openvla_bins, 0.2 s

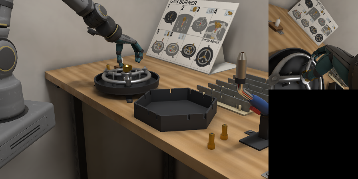R -16 -99 1238, 14 91 39, 84 -32 44, 56, tips 9 2 104, 17 71 106, 3 70 105. Base. Camera 1255, -2 -94 -33

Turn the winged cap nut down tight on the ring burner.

140 128 128 127 125 127 165 129 130 128 128 128 128 128 128 128 128 128 128
